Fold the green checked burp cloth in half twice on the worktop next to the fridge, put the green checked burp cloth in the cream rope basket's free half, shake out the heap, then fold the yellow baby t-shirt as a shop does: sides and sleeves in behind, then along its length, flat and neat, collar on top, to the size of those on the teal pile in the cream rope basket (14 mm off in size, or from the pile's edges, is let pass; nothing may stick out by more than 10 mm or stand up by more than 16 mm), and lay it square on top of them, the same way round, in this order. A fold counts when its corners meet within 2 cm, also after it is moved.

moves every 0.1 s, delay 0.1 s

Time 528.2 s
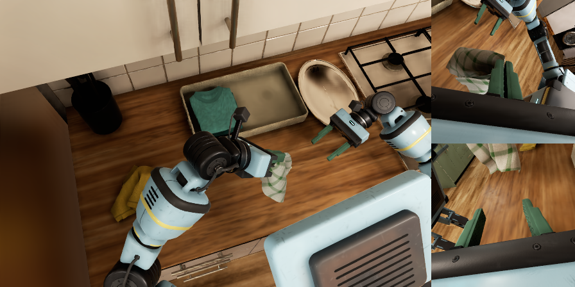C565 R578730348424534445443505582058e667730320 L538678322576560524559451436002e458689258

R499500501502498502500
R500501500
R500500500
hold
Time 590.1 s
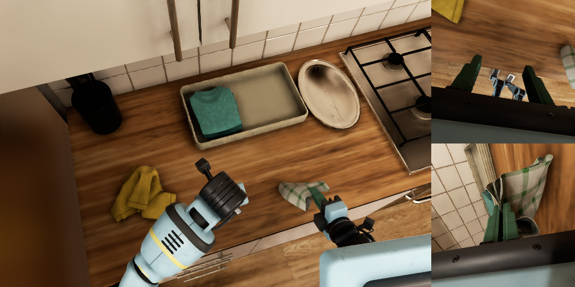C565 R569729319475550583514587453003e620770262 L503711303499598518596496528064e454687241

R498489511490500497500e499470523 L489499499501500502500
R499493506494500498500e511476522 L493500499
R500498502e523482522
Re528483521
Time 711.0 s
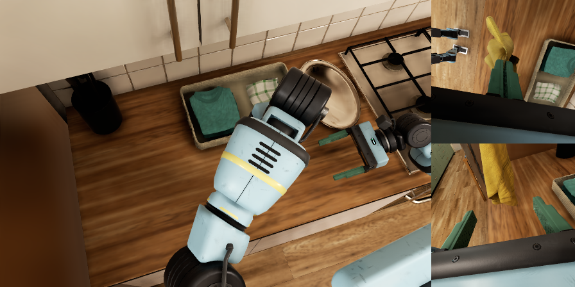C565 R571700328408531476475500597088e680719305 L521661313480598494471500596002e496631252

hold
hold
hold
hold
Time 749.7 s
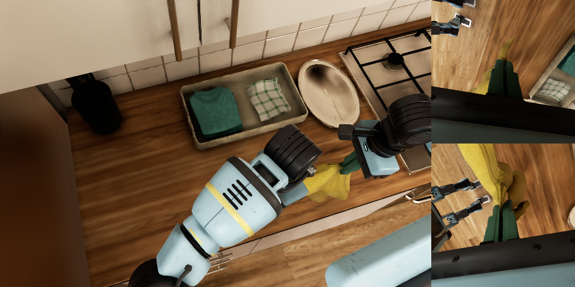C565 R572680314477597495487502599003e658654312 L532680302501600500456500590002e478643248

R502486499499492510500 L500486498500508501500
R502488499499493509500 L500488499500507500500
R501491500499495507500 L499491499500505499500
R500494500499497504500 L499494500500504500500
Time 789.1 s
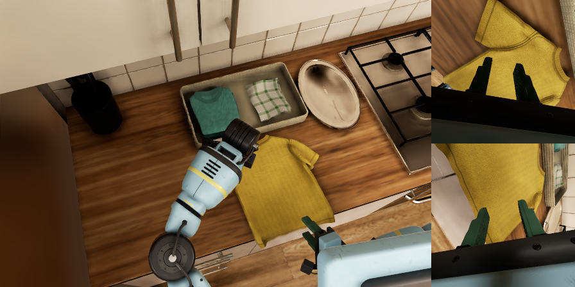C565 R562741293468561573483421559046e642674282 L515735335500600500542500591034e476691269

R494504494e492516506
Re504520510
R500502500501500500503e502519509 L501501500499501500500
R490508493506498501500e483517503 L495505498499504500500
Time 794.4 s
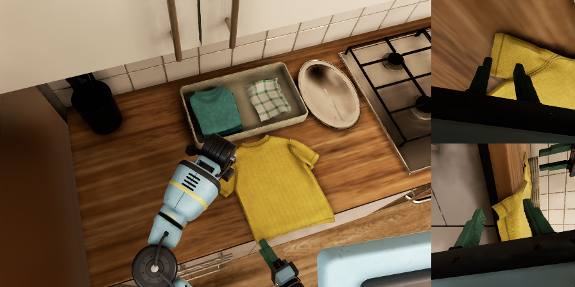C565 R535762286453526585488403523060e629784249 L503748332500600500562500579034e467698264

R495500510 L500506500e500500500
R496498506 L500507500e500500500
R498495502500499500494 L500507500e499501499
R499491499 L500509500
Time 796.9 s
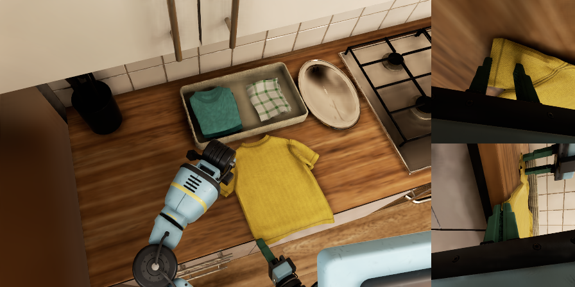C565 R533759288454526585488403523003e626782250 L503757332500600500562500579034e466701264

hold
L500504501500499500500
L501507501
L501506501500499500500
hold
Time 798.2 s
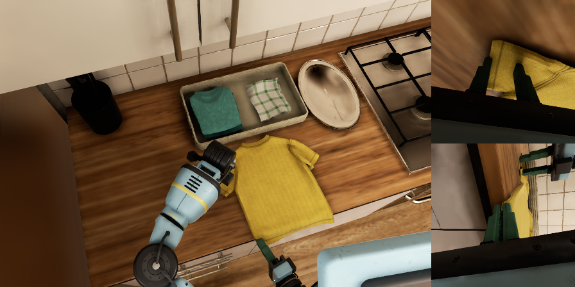C565 R533759288454526585488403523003e626782250 L503759333500600500561500580034e467702264

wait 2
L500504500500500500497
L500503501
L501504502499500500493
L502504502
L502503502500500500496
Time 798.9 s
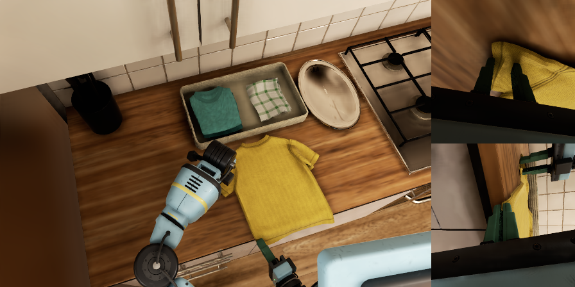C565 R533759288454526585488403523003e626782250 L503759333500600500561500580026e467702265

L501504502
L501504502500500500495
L502504502
L502504502500500500495
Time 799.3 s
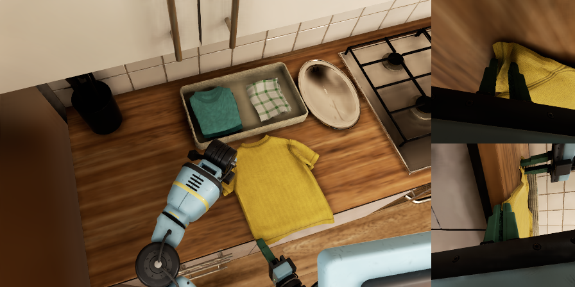C565 R533759288454526585488403523003e626782250 L504759334500600500560500580018e468702265

L502504502
L502504502500500500497
L502504502
L502504502499500500497
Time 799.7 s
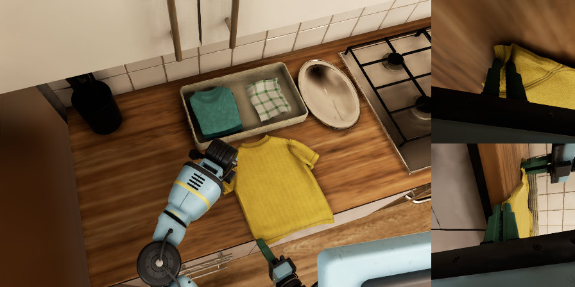C565 R533759288454526585488403523003e626782250 L505759335500600501560500580010e468702266

L502504502
R500501501 L501504502500500499497
L501504502
L501504502
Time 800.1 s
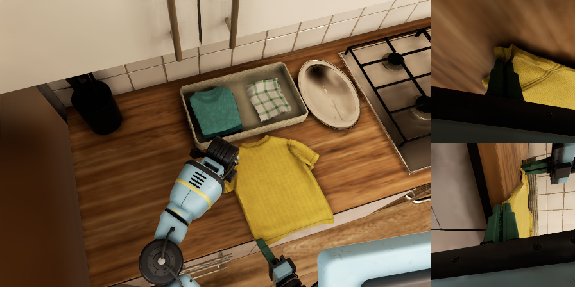C565 R533759288454526585488403523003e626782250 L505759335500600500560500580003e469702267

L501504502
hold
hold
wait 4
R500499501499501503500 L501503500500502501500
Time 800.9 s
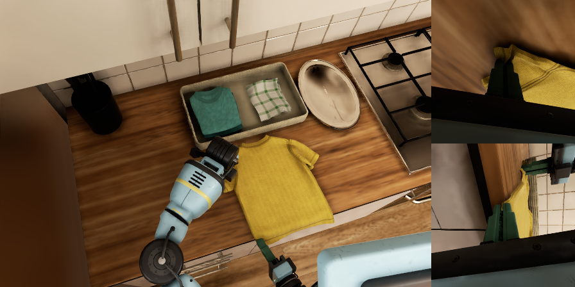C565 R533759288454526585488403523003e626782250 L505759336500600500560499580003e469702267

R500498501498502507500 L501501501500504501500
R500497500497503510500 L502499501499505500500
R500497500496504513500 L502496501499505500500
R501497500495505514500 L502495500500506500500
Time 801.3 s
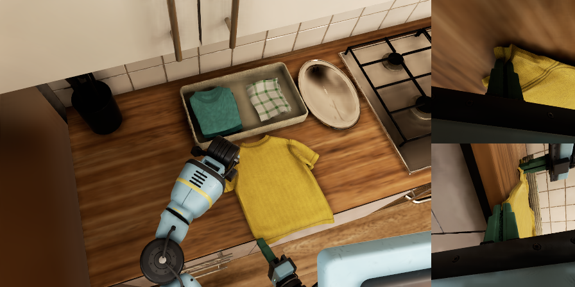C565 R533759288454524585498403526003e626783248 L506758336500600500564500577003e470702267

R501497500495505514500 L502494501500506500500
R501496500495505514500 L502494501500506500500
R501497500495505514500 L503494501500506500500
R501497500495505514500e498503491 L503494501500506500500
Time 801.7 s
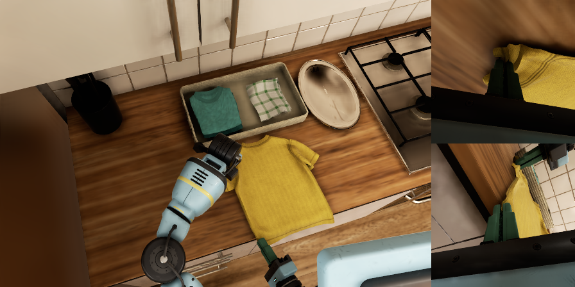C565 R534757288456521587520408532002e625786243 L507756336500600500570500571003e471701268

R501496501495505514500 L503493501500506500500
R502496501495505514500 L503493501500506500500
R502497501495505514500e498501497 L503494501500506500500
R502496501495505514500e499498505 L504494502500505500500
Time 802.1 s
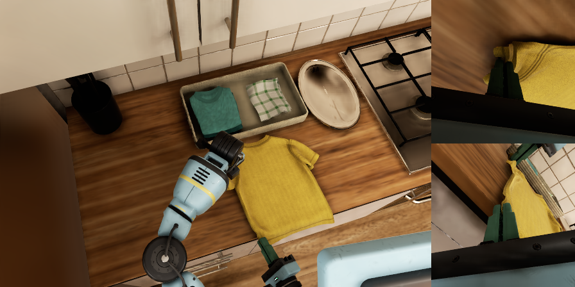C565 R535756289458518589542417537002e623787238 L508753337500600500576500564003e472700268

R502496501495505514500e498498502 L504494502500505500500
R502496501495505514500e498498501 L505494502500506500500
R502497501495505514500e499497505 L505494501500506500500
R503497501495505514500e499497509 L504494502500505500500
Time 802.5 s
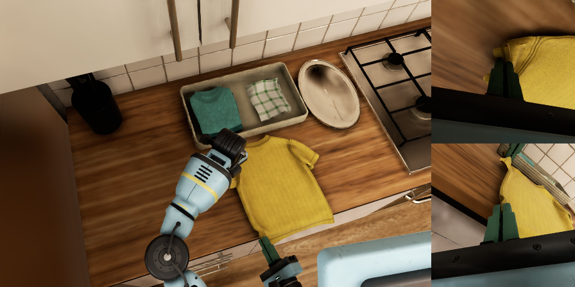C565 R535754289461516591561431539002e623786239 L510750337500600500582500558003e473698269

R503497501494505514500e499497508 L504495502500505500500
R503496501494504513500 L506495502499506500500
R503496501495505514500e498498501 L506494502500506500500
R503497501495505514500e499496506 L506495502500506500500
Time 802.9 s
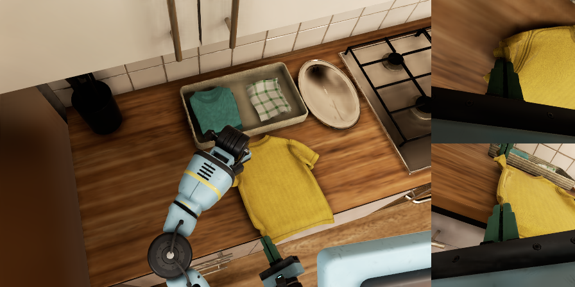C565 R537753289464516592575447539002e622785242 L512748338500600500585500552003e475698271

R503497501495505514500e499495509 L506495502500506500500
R503497501494505514500e498496508 L506495502500505500500
R503497501494505514500 L506496502500505500500
R503497501495505513500e498498501 L506496502500506500500
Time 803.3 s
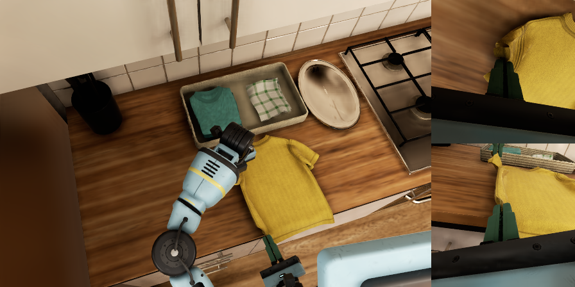C565 R538751290467516593587467536002e621783245 L514746339500600500590500544003e477697272

R504497501495505513500e499496507 L506496502500506500500
R504497502494504514500e500495510 L507496503500506500500
R504497502494504514500e499496508 L507497503500506500500
R504497502495505514500e498498502 L507496503500505500500
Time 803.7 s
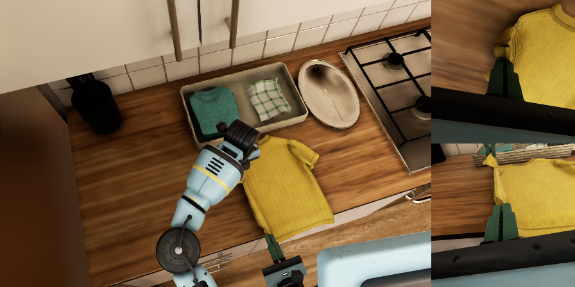C565 R540750290470518594595492531002e621782247 L518744340500600500594501535003e480696273

R504497501495505514500e498498501 L508497503500505500500
R504498501494505514500e499497504 L508497503500506500500
R504498502494505514500e499498502 L508498503500506500500
R504498502495505514500e499500500 L508499503500505500500
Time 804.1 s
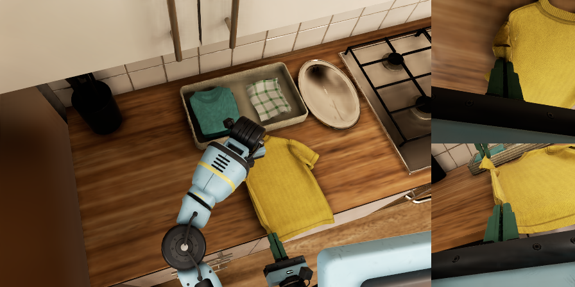C565 R541749291473520594596515524002e620781248 L521742341499600500596501527003e482695275

R505499502495504513500e500501498 L508499503500505500500
R505500502495504514500e501501500 L508500503500506500500
R504501502495505514500e500501499 L509500503500506500500
R504501502494505514500e500500500 L508501503500506500500
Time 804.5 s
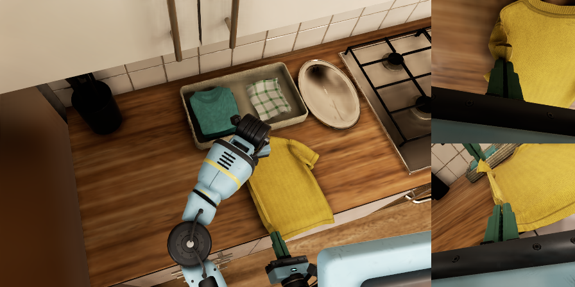C565 R543748292475522594592537516002e620781248 L524742343500600500598501519003e486695277

R505500501494504514500e500501498 L508501503500506500500
R505501501495504514500e502501499 L509503503500506500500
R505502501495505514500e501501499 L509504503500506500500
R505501502495505514500e501500500 L508504504500505500500
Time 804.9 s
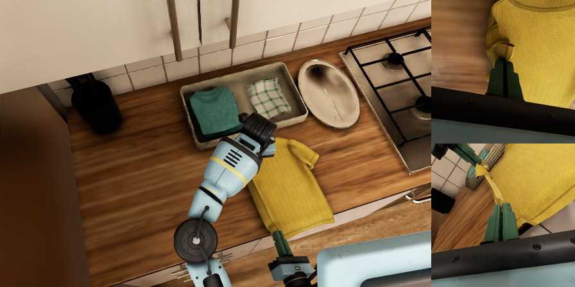C565 R545749292476525594582557506002e620781248 L528743344499600500599501510003e489696278

R504501502494504514500e501502497 L508505503500505500500
R504501502494504514500e500503494 L509505503500506500500
R504501501495505514500e501502496 L508505503500506500500
R504502501495505513500e501503497 L508505503500506500500
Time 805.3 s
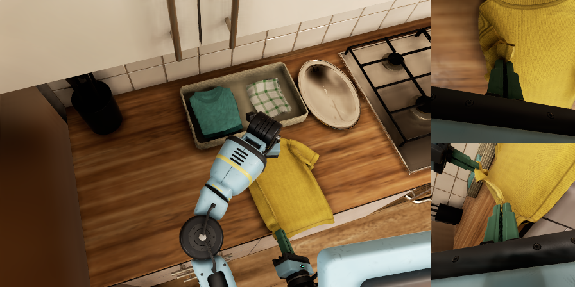C565 R547749293477528593568573495002e621782246 L532745345499600499600501502003e492697280

R504503502495504512500 L508506503500505500500
R504503502496504512500 L508508503500505500500
R505503501496504512500e504503497 L508508503501505500500
R505504501496504512500e505502499 L507510502500505500500
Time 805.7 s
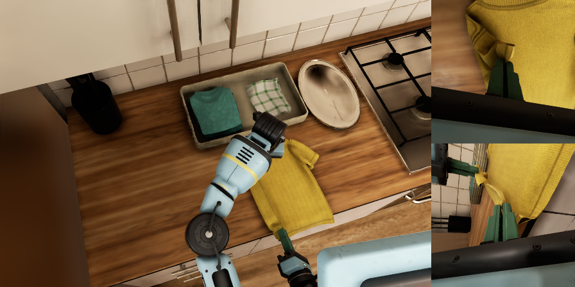C565 R549750294478530593552584485003e621784244 L536747347499600500600501494003e495698282

R504505502496504512500e505503496 L507511502500505500500
R504506502496503512500e505503497 L507511503500505500500
R504506501496503512500e505504497 L507511503500505500500
R504506501496503511500e503504494 L507512502500505500500
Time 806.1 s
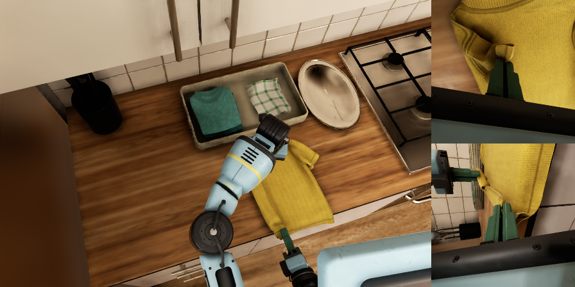C565 R551752295477532592535591478003e623785243 L539752348499600500599501487003e498700283

R503505501496503509500 L505510502500504500500
R502504501497502507500 L504508502500503500500
R501503500499502505500 L503506501
R501502500 L502503500
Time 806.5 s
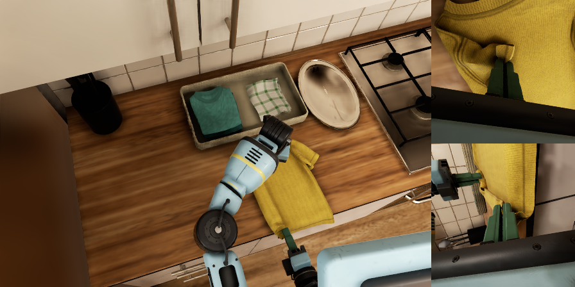C565 R553755295476534591521593471003e624787240 L541756349499600500598501481003e500703284

hold
R500500500499500500500
hold
hold
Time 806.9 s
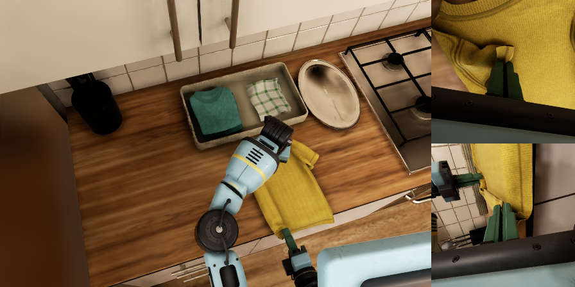C565 R553755295477534591519594470003e624787239 L542757349499600500598501480003e500703284

R499498501500500500510 L502498500500500499510
R499496502500500500520 L504496500500500499519
R499495502 L505497499
R499496501500500500506 L506498499500501500510
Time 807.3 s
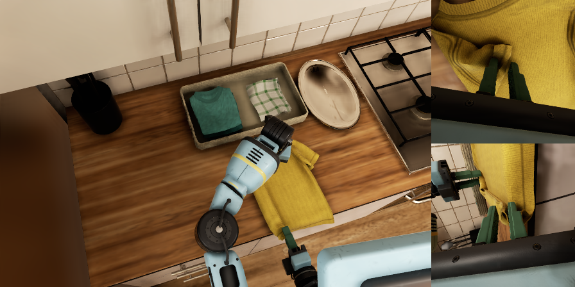C565 R553754295477534591519594470023e624787239 L543756349500600500598500480022e501703284

R499497500 L506498499
R500498498 L505498499
R502500495 L506498498
R503502491 L507498498
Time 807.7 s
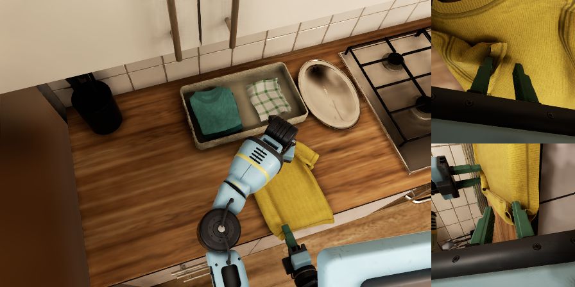C565 R552753295477534591519594470029e622786240 L545755348500600500598500480032e502702284

R503502489e505503497 L509499498
R504501488e504502497 L510500498
R504501487e503503496 L512501498
R504501487 L512501497
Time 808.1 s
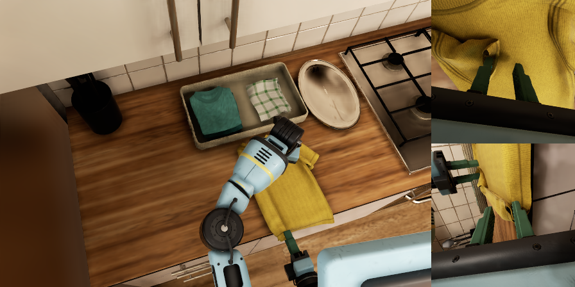C565 R554753291477534591519594470029e624787238 L549755347500600500598500479032e504702285

R503499488 L513500496
R503498489 L513498497
R503499491 L511493498
R502499493 L506486499
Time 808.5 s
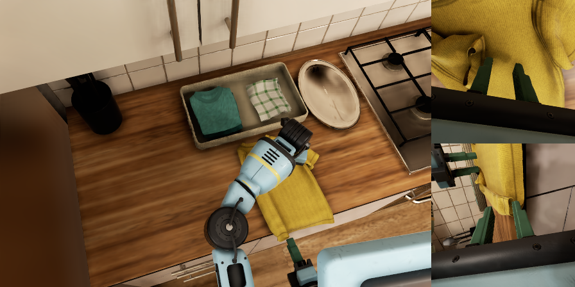C565 R555753285477534591519594470029e624788236 L554755346500600500598500479032e506702286

R501497495 L501477500
R501496496 L495471501
L489469502
R500500499 L486470503
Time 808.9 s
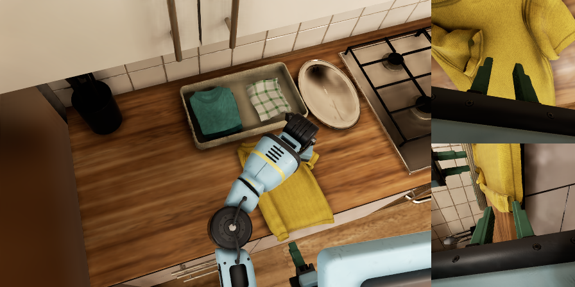C565 R556752283477534591519594470029e624788234 L555746346500600500598500480032e508698285

L491481502
R500500500 L497493501
hold
hold
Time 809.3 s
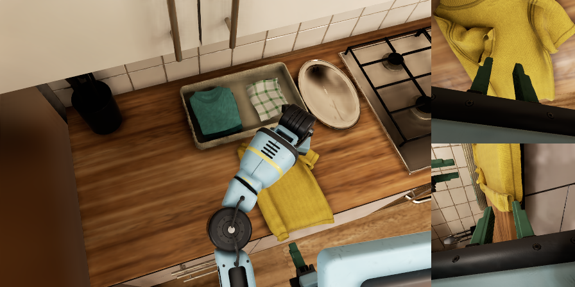C565 R556752283477534591519594470029e624789234 L551737347500600500598500480032e507694284

L498500500500495501500
L495500500500491501500
L493501501500487500500
L491501501500484500500
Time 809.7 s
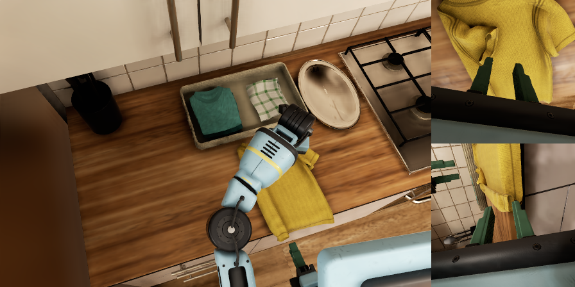C565 R556752283477534591519594470029e624788234 L550737347499600500599501489032e507694284

L491501501501483500500
L491501500501483500500e492495497
L491502500500483500500e494497498
L492502500500482500500e495501500
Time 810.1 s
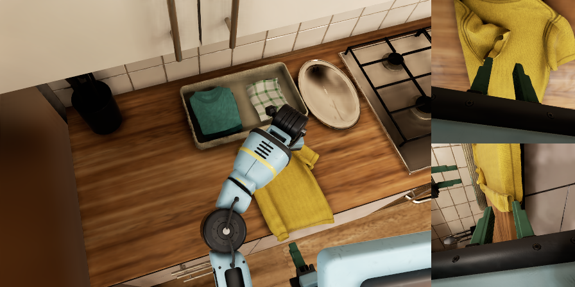C565 R556752283477534591519594470029e624789234 L546738347499600500599501515032e504693283

L492503501500482500500e495500499
L492503501500483500500
L492503500500483500500
L493503500500483500500
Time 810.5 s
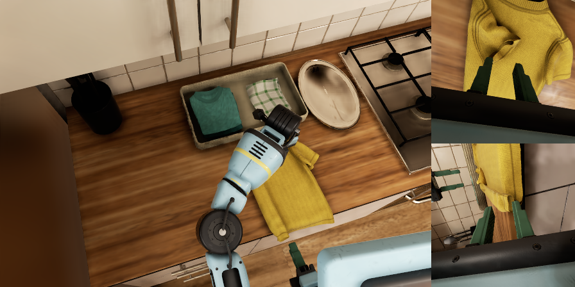C565 R556752283477534591519594470029e624788234 L542739347499600500591500541032e502693283

L493504500500482500500
L493504501500482500497
L493504501500483500500
L493504500500483500500
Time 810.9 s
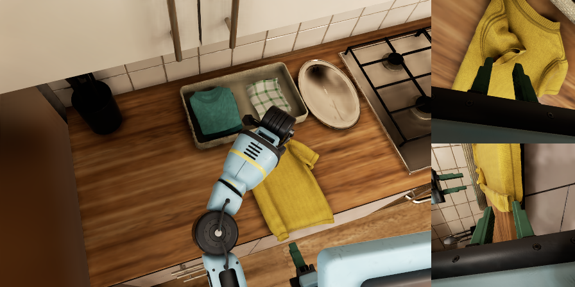C565 R556752283477534591519594470029e624788234 L539740348500600500577500564029e499693282

L493505500500483500500
L493506501500483500500
L493507501500483501500
L493507500500483501500
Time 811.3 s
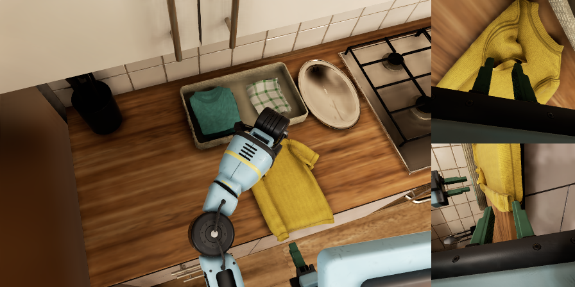C565 R556752283477534591519594470029e624788234 L536743348500600500558500582029e497694281

L494509500501483500500
L494511500501482500500
L495512500500482500500
L498513500500484500500
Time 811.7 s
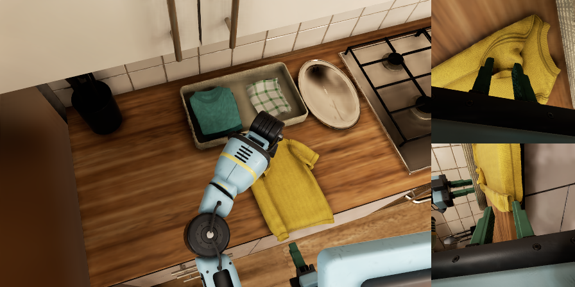C565 R556752283477534591519594470029e624788234 L534746348499600501537500593029e495696281

L499514500500490500500
L499514500500496500500
L500512500500498500500
L500509500
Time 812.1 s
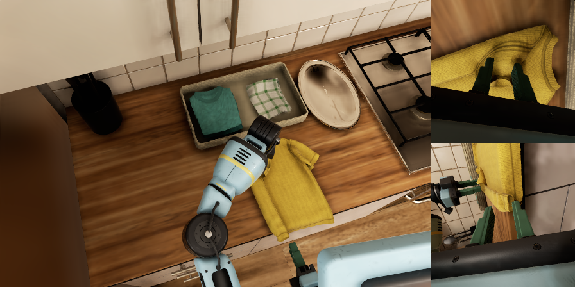C565 R556752283477534591519594470029e624788234 L533753348499600500521500598029e494698281

L500505500
hold
hold
hold
L504499500
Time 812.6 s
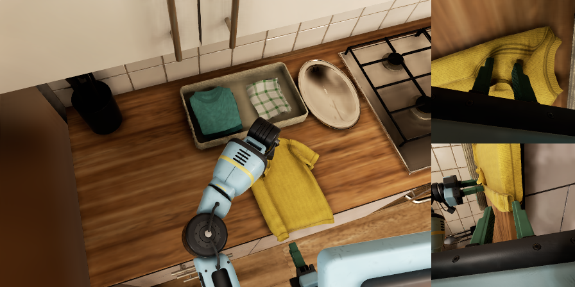C565 R556752283477534591519594470029e624788234 L533755348499600500520500598029e493700281

L508499499500501500500
L512500498
L514500497500501499500
L515501497
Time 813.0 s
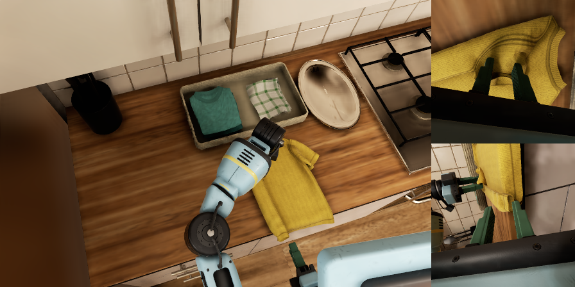C565 R556752283477534591519594470029e624788234 L537755347500600500521500598029e495700282

L514501497e507497501
L515502497e508496502
L515501497
L515502497
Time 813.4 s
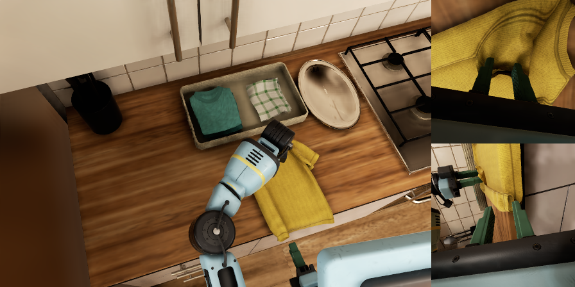C565 R556752283477534591519594470029e624789234 L543755346500600500522500598029e498699283

L515502496
L516501496
L516500497
L513499497
